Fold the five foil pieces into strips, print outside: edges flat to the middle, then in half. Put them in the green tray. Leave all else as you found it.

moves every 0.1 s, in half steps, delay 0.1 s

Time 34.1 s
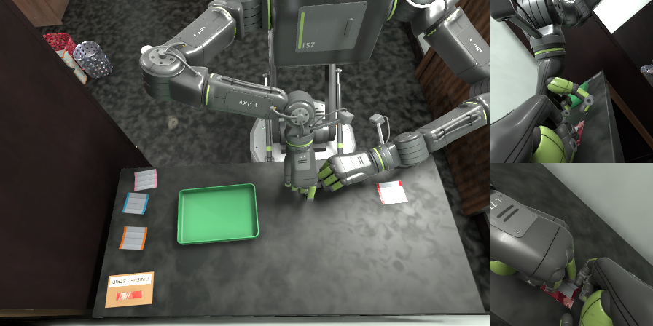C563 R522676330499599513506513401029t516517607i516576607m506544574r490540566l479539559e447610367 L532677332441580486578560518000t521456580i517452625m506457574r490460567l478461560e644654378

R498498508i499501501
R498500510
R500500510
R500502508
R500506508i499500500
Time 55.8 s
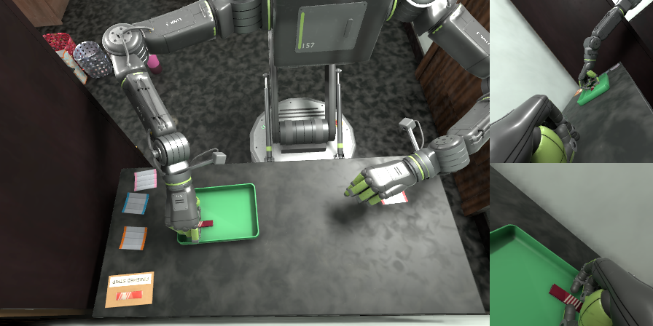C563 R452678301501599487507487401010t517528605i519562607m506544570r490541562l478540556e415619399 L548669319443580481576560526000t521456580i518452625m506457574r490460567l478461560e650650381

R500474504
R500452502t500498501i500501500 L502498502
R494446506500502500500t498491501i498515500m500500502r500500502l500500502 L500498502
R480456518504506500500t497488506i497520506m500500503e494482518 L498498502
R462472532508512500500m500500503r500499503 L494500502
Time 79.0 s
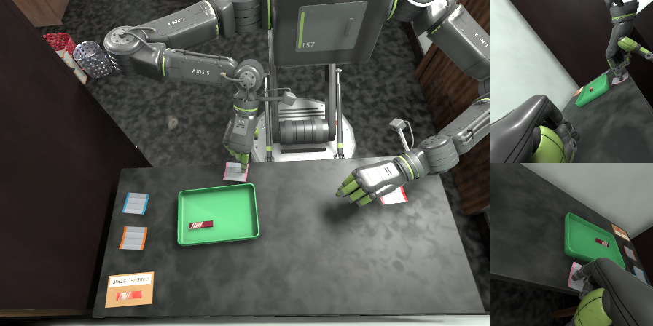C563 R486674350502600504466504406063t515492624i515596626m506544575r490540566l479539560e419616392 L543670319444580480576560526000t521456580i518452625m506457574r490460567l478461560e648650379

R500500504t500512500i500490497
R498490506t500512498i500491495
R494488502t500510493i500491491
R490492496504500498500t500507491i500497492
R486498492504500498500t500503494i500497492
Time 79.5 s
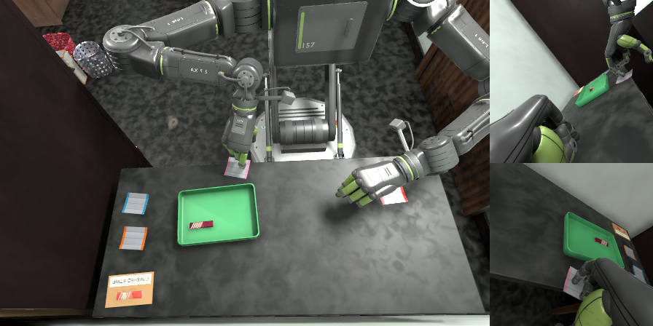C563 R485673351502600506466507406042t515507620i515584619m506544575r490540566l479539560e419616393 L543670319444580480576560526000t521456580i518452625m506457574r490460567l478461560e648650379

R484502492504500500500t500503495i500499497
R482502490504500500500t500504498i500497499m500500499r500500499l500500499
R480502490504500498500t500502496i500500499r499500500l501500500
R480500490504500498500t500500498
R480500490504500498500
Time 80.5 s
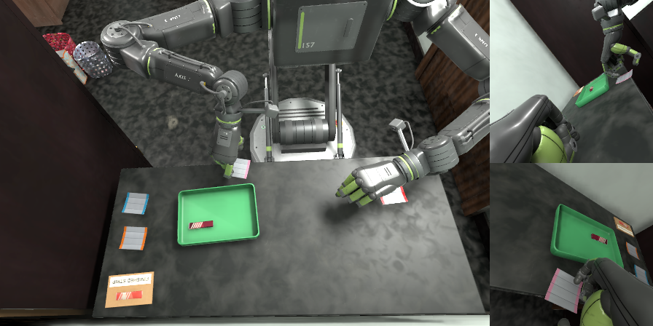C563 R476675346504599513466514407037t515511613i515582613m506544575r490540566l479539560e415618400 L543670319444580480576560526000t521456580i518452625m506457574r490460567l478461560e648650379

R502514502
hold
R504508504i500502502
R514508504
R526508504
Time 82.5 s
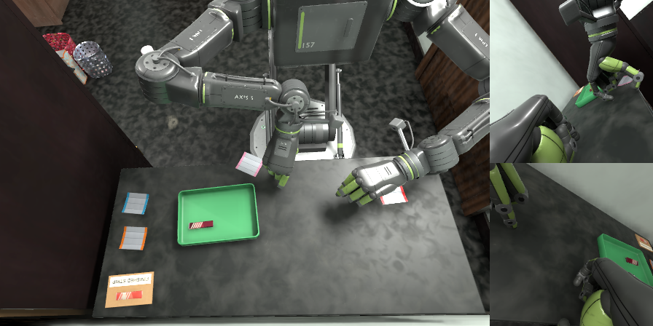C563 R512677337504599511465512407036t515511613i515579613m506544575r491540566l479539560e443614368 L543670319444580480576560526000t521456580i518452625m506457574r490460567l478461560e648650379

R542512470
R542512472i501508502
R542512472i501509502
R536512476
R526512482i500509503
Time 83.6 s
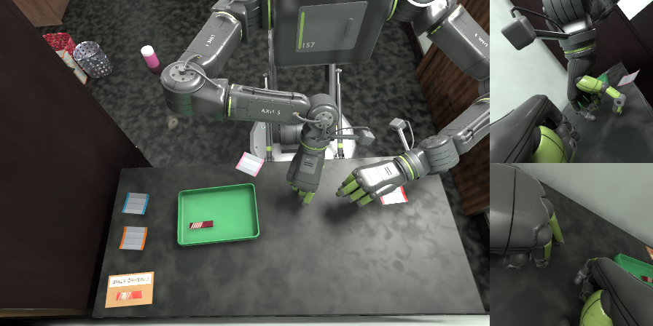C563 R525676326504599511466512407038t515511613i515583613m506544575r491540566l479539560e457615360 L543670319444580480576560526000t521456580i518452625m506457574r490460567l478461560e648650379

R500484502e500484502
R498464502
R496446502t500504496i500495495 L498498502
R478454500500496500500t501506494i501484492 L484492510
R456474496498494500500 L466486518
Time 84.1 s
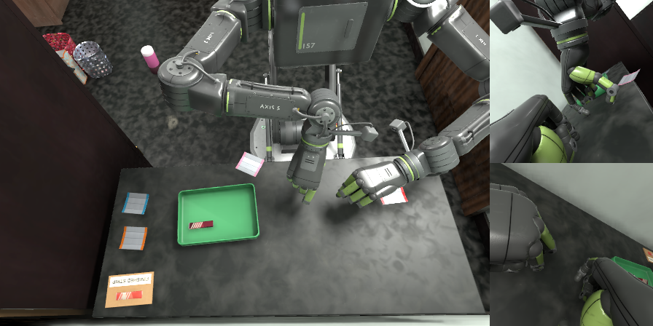C563 R525670326504599513466514407039t515512612i515588615m506544575r491540566l479539560e456611361 L543670319443580480576560526000t521456580i518452625m506457574r490460567l478461560e648650379

R430486492496490500500t501503497i501494496 L448488524
R412490488494488500500t501504499i501497499e422502546 L436494528
R406494486494486500500t500502499i500498499m500500499r500500499l500500499e420504554 L428498532
R406496486494486502500t500501500i500498500l499500500e424508558 L428498532
R406494488494488502500t500501500 L430498532
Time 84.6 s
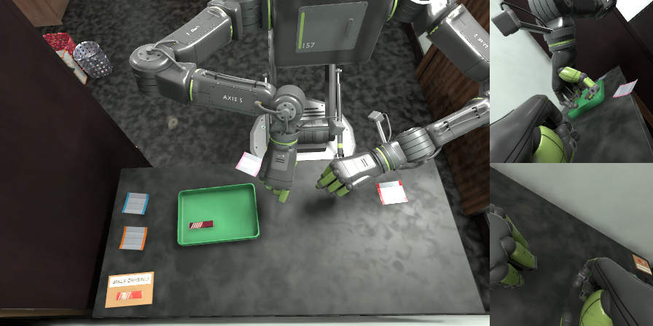C563 R506666323503599510475510404025t517519606i517573607m506544575r491540566l479539560e439610372 L529668325443580480576560526000t521456580i518452625m506457574r490460567l478461560e643645372

R406492486494488500500t500503500i500497500m500500498r499500499l500500499 L430498534
R406494486494486500500t499500500i500499500m500500501r499500500l501500500 L430498534
R406494486494486502500t500501500i500501500m500500501r500500501 L432498532
R406494486494488502500 L432498532
R408494486494488500500e462510562 L432500532500500500500
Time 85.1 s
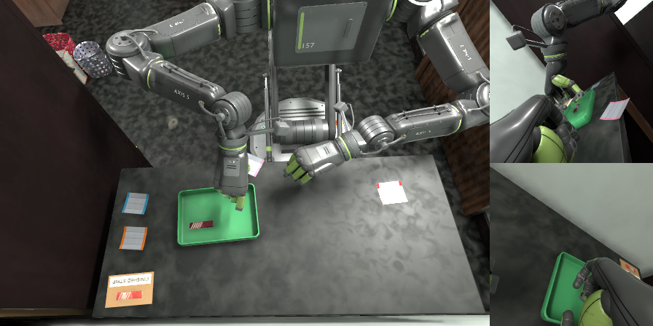C563 R480665319501600505487505401022t516520606i517572607m506544574r490540566l479539559e422615389 L510668334443580481576560526000t521456580i518452625m506457574r490460567l478461560e629653367

R410494486494486500500 L432502532
R410492486494486502500 L434502530
R426494490496490502500 L448506524
R448494492496492502500 L466510518500500500500
R474496496 L484508512
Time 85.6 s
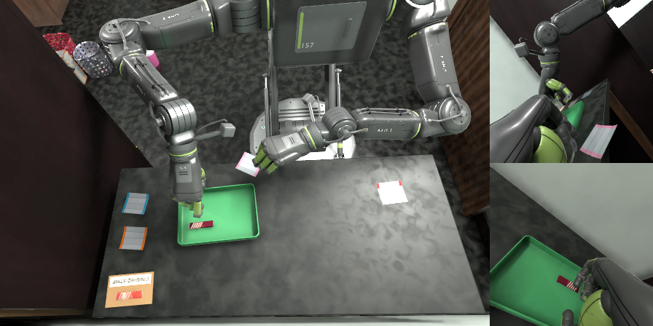C563 R455664316500600501499501400022t516521606i517573607m506544574r490540566l479539560e413618404 L492669341444580481576560526000t521456580i518452625m506457574r490460567l478461560e612662366

R492496500
L502498502
hold
hold
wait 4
L498508502
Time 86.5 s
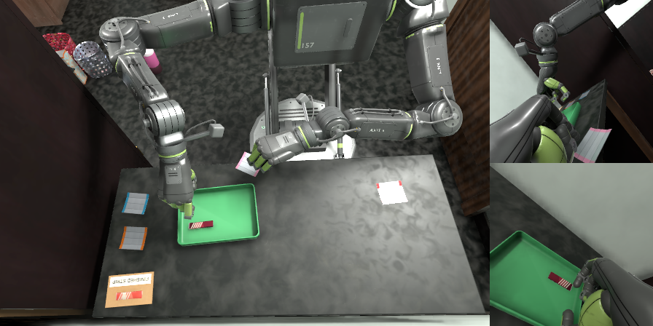C563 R452664315500600500501500400022t516521606i517573607m506544574r490540566l479539560e413619406 L490670343443580481576560526000t521456580i518452625m506457574r490460567l478461560e609664366

L494516504
R502498502 L494520504
L498520504
L502516502
L504514500
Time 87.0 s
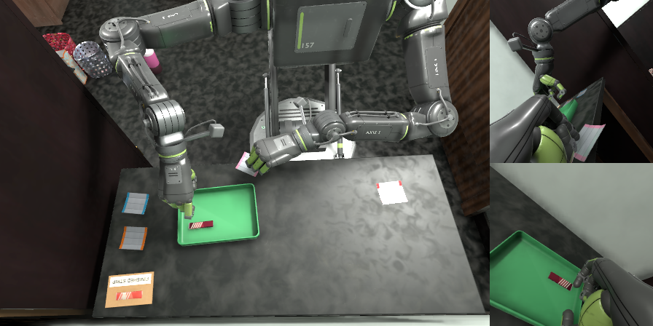C563 R452664315500600500501500400022t516521606i517573607m506544574r490540566l479539560e413619406 L488675343443580481576560526000t521456580i518452625m506457574r490460567l478461560e608666367

L504512500
L506512502
L504512500
L504512498i500502499
L508510494i500503499
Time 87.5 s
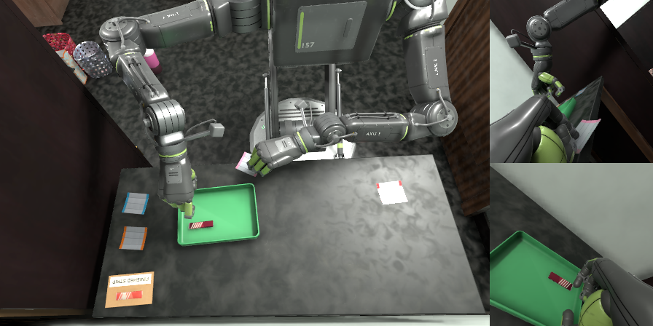C563 R452664315500600500501500400022t516521606i517573607m506544574r490540566l479539560e413619406 L489677343443580481575561526000t521456580i517449625m506457574r490460567l478461560e609668368

L516510490
L524510482i500506498
L530508478
L534508476i501509497
L534508478
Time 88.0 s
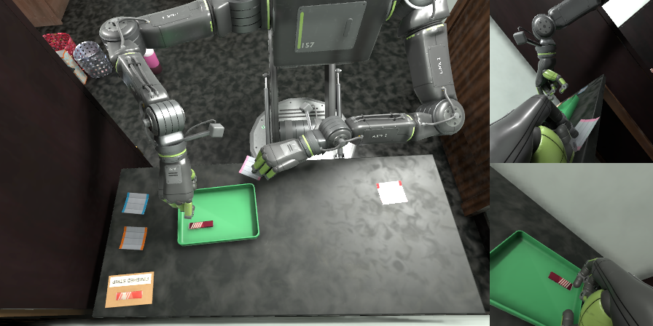C563 R452664315500600500501500400022t516521606i517573607m506544574r490540566l479539560e413619406 L493677340443580481575561526000t521456580i516447626m506457574r490460567l478461560e613665368

L530508480i501509497
L524508484i502510497
L514508490
hold
hold
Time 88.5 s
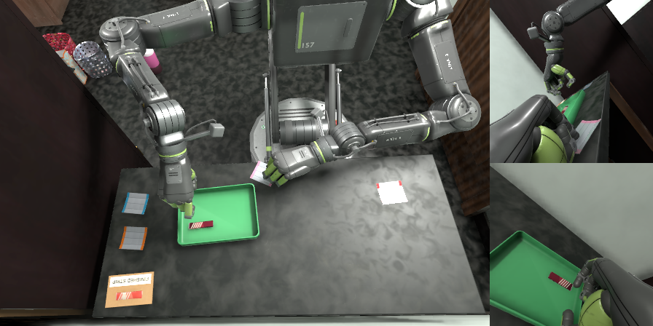C563 R452664315500600500501500400022t516521606i517573607m506544574r490540566l479539560e413619406 L499677336442579481575561526000t521456580i517452625m506457574r490460567l478461560e619661367

Li500505498
R506498500 L506512500500498498500
R522498502 L516512498500494498500
R540498504 L530510496502488498500i500504499
R548498504 L544510492502480498500
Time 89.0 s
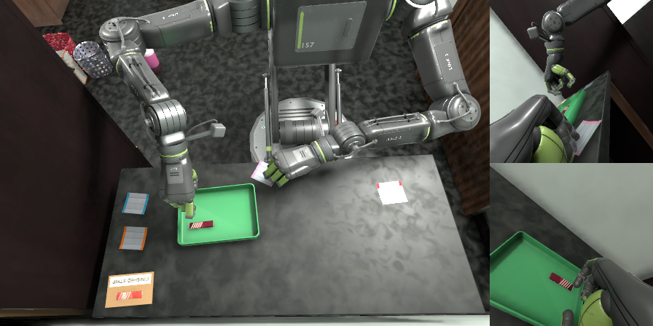C563 R453664315500600500501500400022t516521606i517573607m506544574r490540566l479539560e413619405 L500676335443579479575561526000t521456580i517453624m506457574r490460567l478461560e619662368

R548500502 L550510488500476498500
R546500502 L548510480500474498500
R548498504e514488474 L546510474502472498500i501507498
R548498504 L546510468502472498500
R546498502 L544510466500472498500
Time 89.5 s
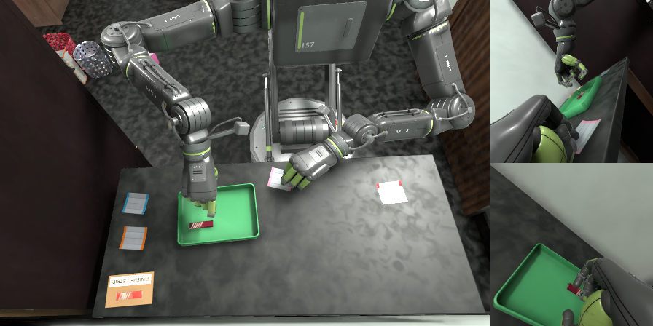C563 R466664316499600500501500400022t516521606i517573607m506544574r490540566l479539560e416617399 L511677331448580468568561542000t521456580i517451625m506457574r490460567l478461560e624671376

R548500502 L542510466502472498500e502524518
R548500502 L540510466502470498500e498522516
R548500504 L542510466502470498500
R548498504 L540510468502472498500
R546500502502500500500 L532512474500478498500i500503499
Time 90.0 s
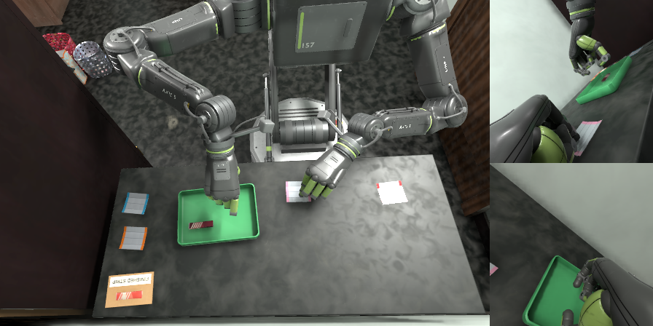C563 R480664316499600500501500400022t516521606i517573607m506544574r490540566l479539560e421616390 L523676321459580456554560559000t521456580i517454624m506457574r490460567l478461560e624678382

R544500502e520486474 L524512480500484498500
R528498502e510490486 L516512488502490498500
Li500502499
hold
hold
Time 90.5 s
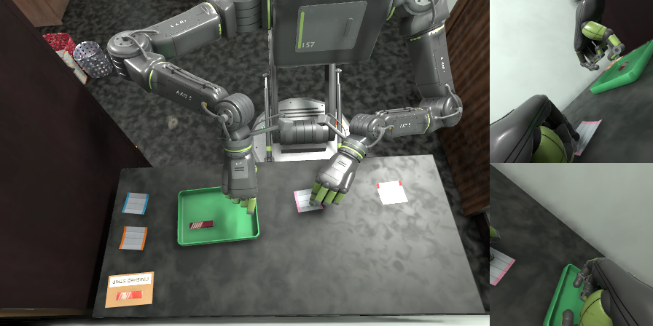C563 R487664317500600500501500400022t516521606i517573607m506544574r490540566l479539560e424614386 L527676317463580452548560564000t521456580i517453624m506457574r490460567l478461560e623679383

Li500501500
hold
R510500500500498500500 L502502500
R520502502 L502488500i500502499
R534502504500496500500 L506470500500502500500
R544500506500494500500 L510456502500508500500
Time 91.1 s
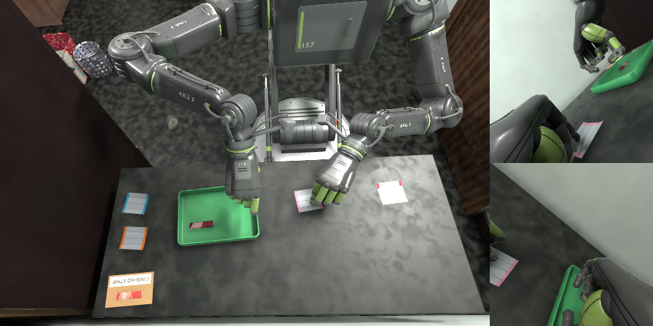C563 R489665317500600500502500400022t516521606i517573607m506544574r490540566l479539560e425614385 L527675317464580453548559564000t521456580i518455624m506457574r490460567l478461560e623678382

R550500506500494500500 L518458504500518500500
R552500506500494500500 L526472504500528500500
R552500506498492500500e530492472 L532486504500532500500i500498501
R552502506498492500500 L534492506500534500500
R550500506500494500500 L534494506500534500500
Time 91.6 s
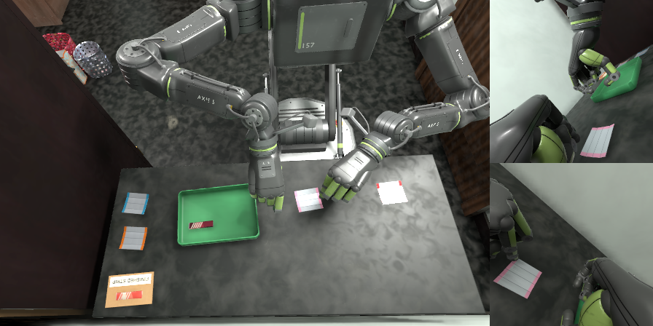C563 R503666318500600500508500400022t516521606i517573607m506544574r490540566l479539560e431613378 L533668318455581461561559553000t521456580i518455624m506457574r490460567l478461560e634667378

R550500506500494500500 L532496506500534500500i499498501e560404492
R546502506500494500500 L530500504502532500500e550404492
R538506506500494500500 L528500500502526502500
R532508504 L522502502500522502500
R526510504500496498500 L516508504500520500500
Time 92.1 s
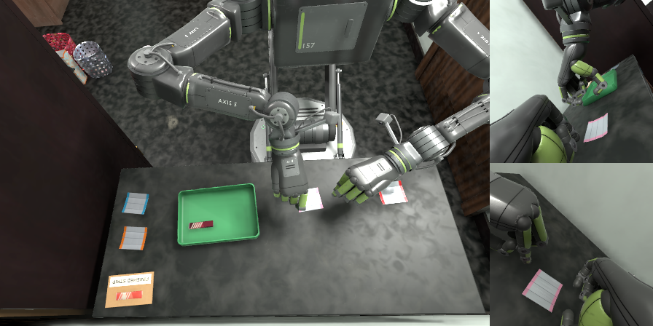C563 R516667319500600500514500401022t516521606i517573607m506544574r490540566l479539560e440613370 L541669319446580476573560533000t521456580i517454624m506457574r490460567l478461560e648646378

R518516504 L514520506500518500500
R510514502 L508522506500514502500
R504506502
R500500502 L500500502500502500500
hold
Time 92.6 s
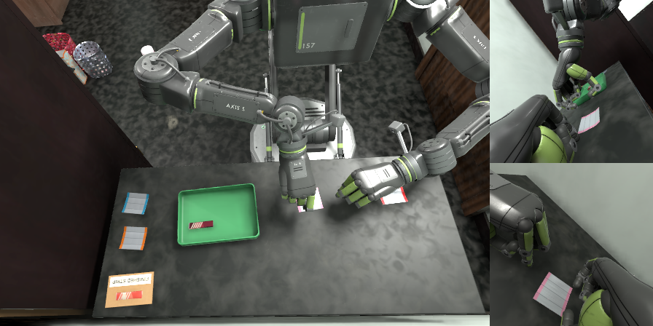C563 R519670319500600500515500401022t516521606i517573607m506544574r490540566l479539560e442615369 L543672319443580481576560526000t521456580i517454624m506457574r490460567l478461560e647652380

hold
L498498502
hold
R498498502
hold
R498498502
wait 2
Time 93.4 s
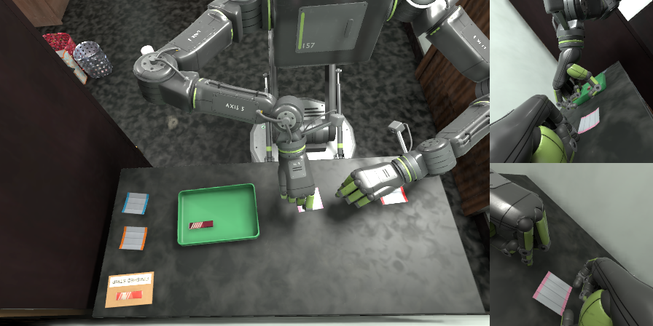C563 R518670319500600500515500401022t516521606i517573607m506544574r490540566l479539560e441615369 L543672319443580481576560526000t521456580i517454624m506457574r490460567l478461560e647652379

R500500502498500500500 L486498500
R500504504494500500500 L468498496
R498508506492500500500 L452500492
R498510508492500498500 L444500490
R498516508492500498500 L456506494
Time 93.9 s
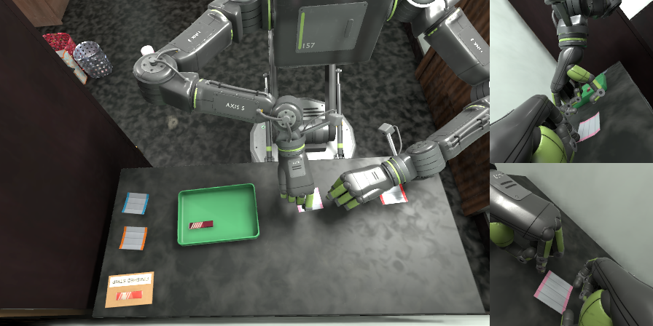C563 R518672319501600495515495401022t516521606i517573607m506544574r490540566l479539560e440617370 L534673318443580481576560526000t521456580i517454624m506457574r490460567l478461560e641652374

R500520506494500498500e500510500 L472510496
R502518504496500500500e502506498 L488510500
R502512502e502504498 L498508500
R500514502 L502508502
R500514502 L502508502
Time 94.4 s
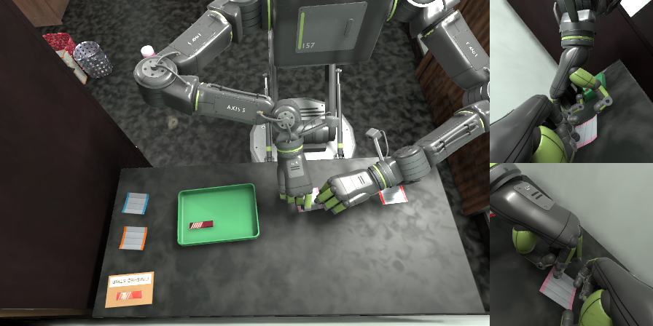C563 R518677320501600492515492401022t516521606i517573607m506544574r490540566l479539560e440618369 L530675317443580481576560526000t521456580i517454624m506457574r490460567l478461560e638653373

R500512502 L502508502
R500510502 L502508504
hold
Li500499500
R500502500t500499501
Li500499500
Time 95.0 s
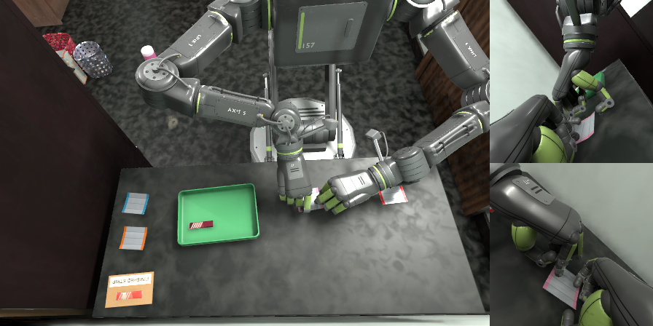C563 R518679320501600492515492401022t516521606i517573607m506544574r490540566l479539560e440620369 L531677317443580481576560526000t521456580i517453624m506457574r490460567l478461560e638655373

Rt500495501i499504500 Li500498501
R502498496t499493501 L500510502
R502494490498500500500 L502514504
R502496488t500494501
R502498488i500501500 Li500501500
R502500488t501499500 Li500502499
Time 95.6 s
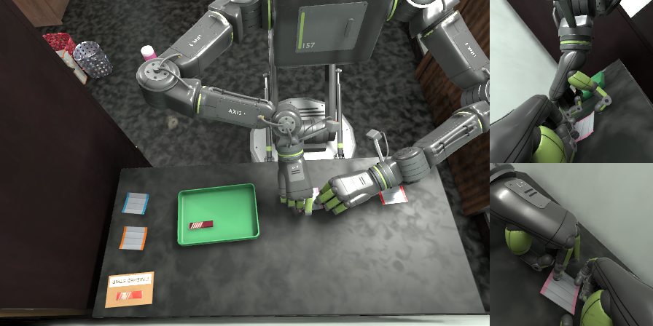C563 R518678318501600491515491402031t515515607i516577607m506544574r490540566l479539560e441620369 L531677317443580481575561525000t521456580i517449625m506457574r490460567l478461560e638655374

R502500488 Li500503499
Rt501501499 Li500502499
R500496498t500502499
R498494498 Li500503499
R498492496 Li500504499
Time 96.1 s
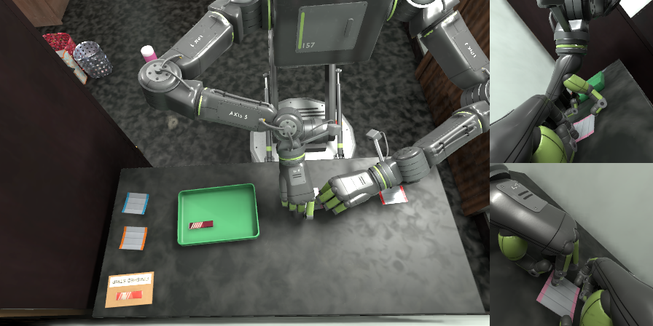C563 R519678316501600492515492402031t516515607i516577607m506544574r490540566l479539560e442620368 L531677317443580481575561525000t521456580i517449625m506457574r490460567l478461560e638655374

R500492496t500502499
R500492496
R502492494 Li501506498
R502494494 Li501506498
R502496494 Li501507498
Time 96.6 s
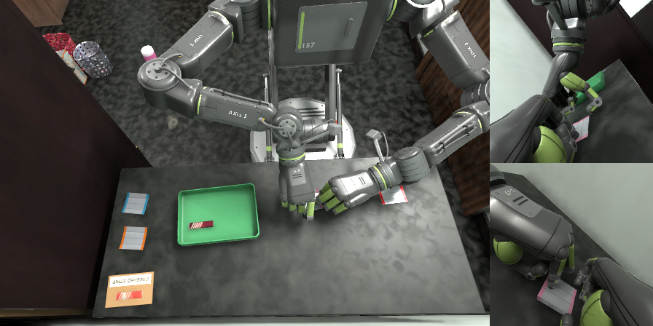C563 R519676315501600491515491402029t516517607i516577607m506544574r490540566l479539560e442619368 L531677317443580481575561525000t521456580i517450625m506457574r490460567l478461560e638655374

R500498494
R500498494 Li501507498
R502498494t500499500
R502500494
R502500494
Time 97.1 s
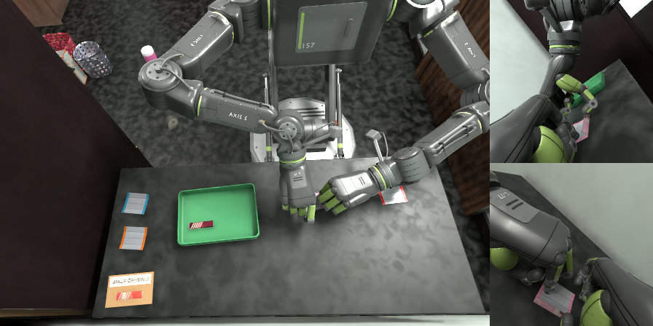C563 R519676313501600491515491402029t516517606i516577607m506544574r490540566l479539560e443619368 L531677317443580480575561525000t521456580i517451625m506457574r490460567l478461560e638655374

R502500496
R500502496 Li501507497
R500504496
R500508496 Li501508497
R500512500
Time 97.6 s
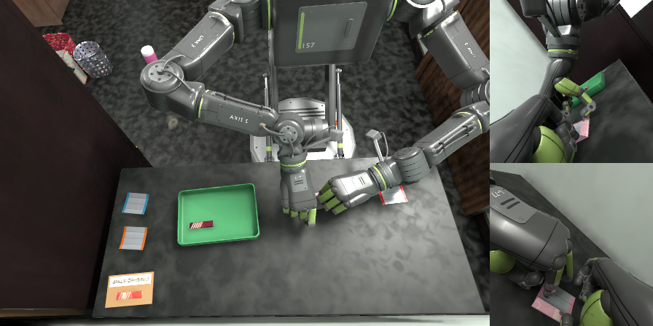C563 R519677311501600491515491402029t516517607i516577607m506544574r490540566l479539560e444620367 L531677317443579480575561525000t521456580i517451625m506457574r490460567l478461560e638655374

R500516502 Li501506498
R500522502e502508498 Li501509497
R500530502e502510498
R498532500e502512498
Rt502498501
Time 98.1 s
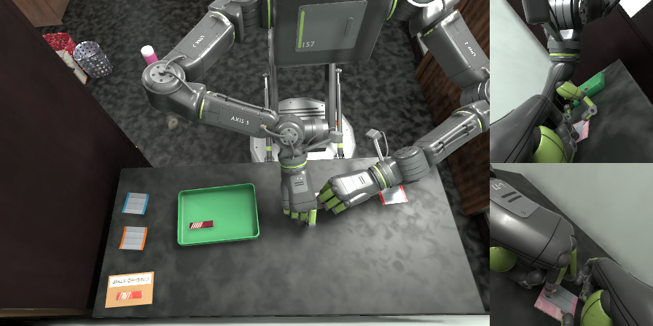C563 R520679311501600491515491402028t515518606i516577607m506544574r490540566l479539560e444620367 L531677317443579480575561525000t521456580i517452625m506457574r490460567l478461560e638655374

R496532498
Rt503497501 Li501506498
Rt503496501 L500514500
hold
Li501507497
Rt503496501
hold
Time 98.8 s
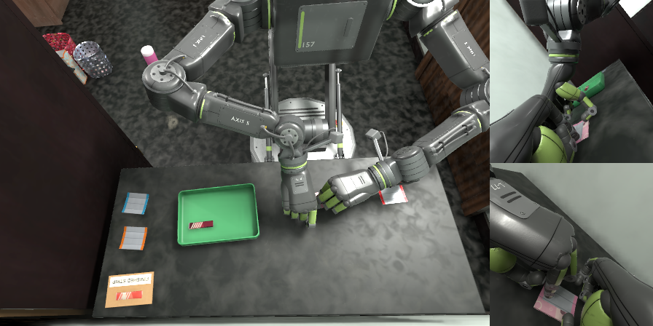C563 R520679311501600492515492402028t515518606i516577607m506544574r490540566l479539560e444620367 L531677317443579480575561525000t521456580i517452625m506457574r490460567l478461560e638656374

Li501508497
Rt504496501
Rt504495502
Li501507497
Rt504495502
hold
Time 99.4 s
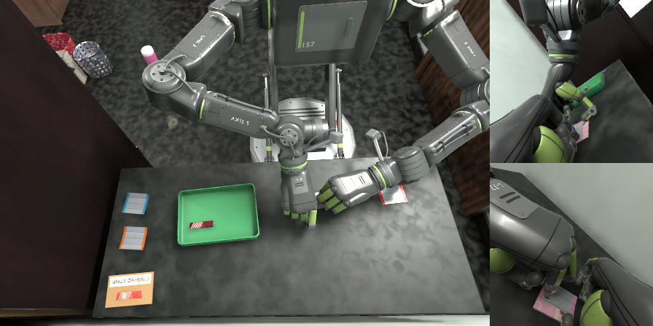C563 R520679311501600492515492402029t515517607i516577607m506544574r490540566l479539560e444620367 L531677317443579480575561525000t521456580i517452624m506457574r490460567l478461560e638656374

hold
Li501507498
Rt504495501
L500506500i501508497
L498492498i501506498
Rt504495501 L498482498
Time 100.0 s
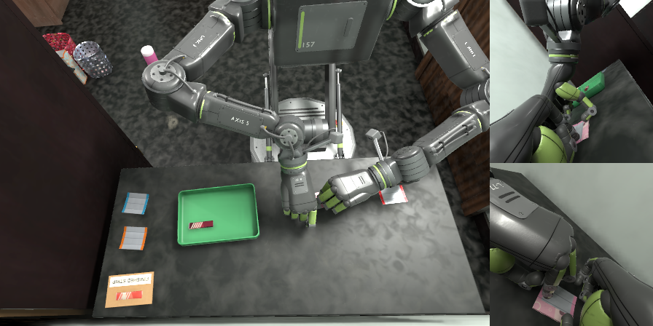C563 R520679311501600492515492402029t516516607i516577607m506544574r490540566l479539560e444620367 L531676318443580481576560525000t521456580i518455624m506457574r490460567l478461560e638655373

L502482498i501505498
L500488506i500499500
L494498518i500498501e510484500
L490506518
L488512508
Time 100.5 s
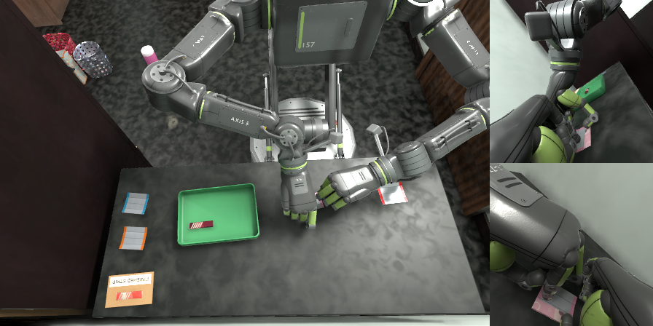C563 R520679311501600492515492402030t516516607i516577607m506544574r490540566l479539560e444620367 L530674320443580481576560526000t521457580i518456623m506457574r490460567l478461560e639652373

L490520502i499498501
L498526500i499498501
R498528504 L504522498i499498501
R498516506 L504518498
R498506506
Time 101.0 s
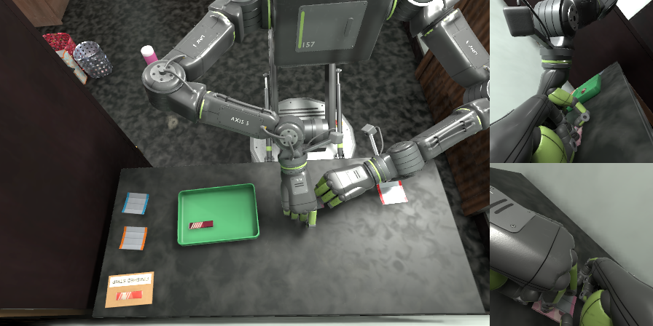C563 R520678311501600492515492402029t517517607i516577607m506544574r490540566l479539560e444620367 L529677321442579481575561525000t521456580i517451625m506457574r490460567l478461560e639654373

R500494504t503495501
R494488506t501496501
R486484508500500500500t499499500 L500510498
R484488506504500500500t497503499 L498508498i500502499
R490494502
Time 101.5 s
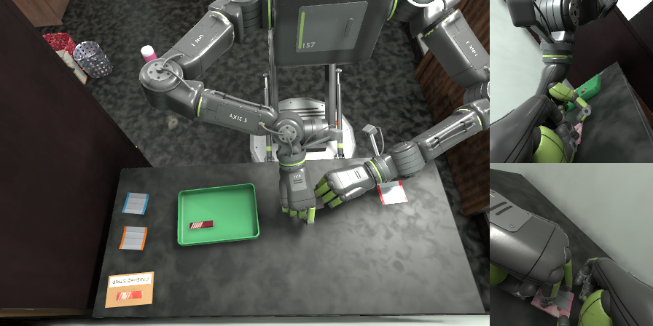C563 R518676312501600492515492401033t519513608i516577607m506544574r490540566l479539560e442619368 L529677321442579481575561525000t521456580i517451625m506457574r490460567l478461560e639654373

Rt498503499 L500510498i500503499
Li500501500
R500498502 Li500502500
R504502500506496502500
R514510500518488504500
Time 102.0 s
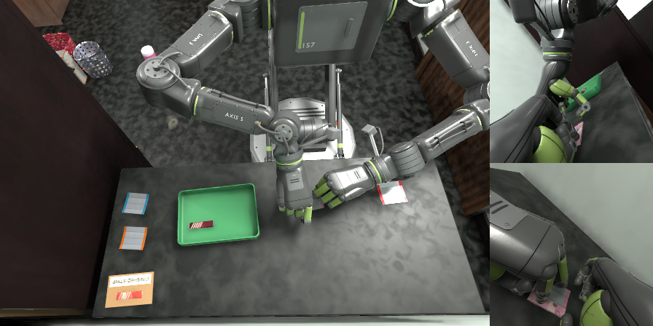C563 R517676313501600494516494401029t516516607i516577607m506544574r490540566l479539560e442618368 L529677321443580481575561525000t521456580i517452625m506457574r490460567l478461560e639653373

R518512500524486504500 L502512500
R510510500524492504500
R502504502516498504500
R500500504
R498500506
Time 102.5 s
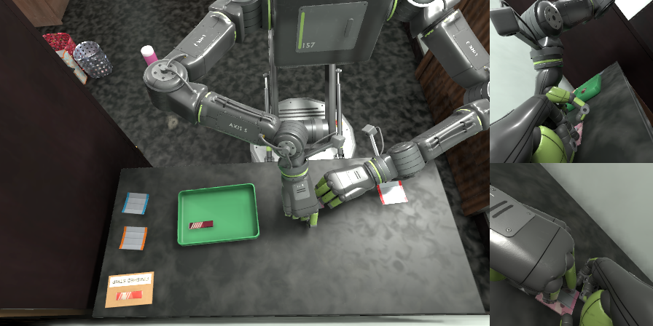C563 R519678313497599512522512403029t516516607i516577607m506544574r490540566l479539560e446618365 L529677321442580481575561525000t521456580i517452625m506457574r490460567l478461560e639654373

R496500510e494494504
R496498510e494494504
R498496506e498494502
R500494502
R500492502 Li501503499
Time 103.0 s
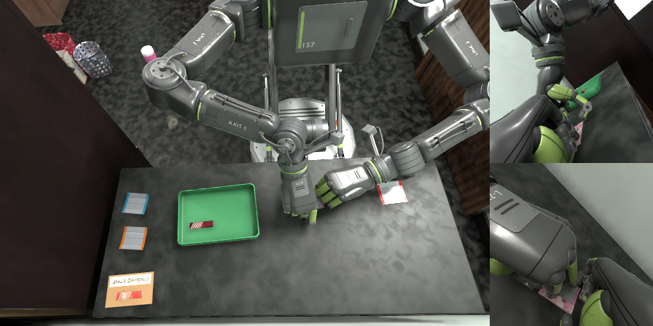C563 R519678315497599512522512403030t516516607i516578607m506544574r490540566l479539560e446617366 L529677321442579481575561525000t521456580i517452625m506457574r490460567l478461560e639654373

R500492504
R498494504
R498494506 L500512500
R498494508 Li500504498
R498494508
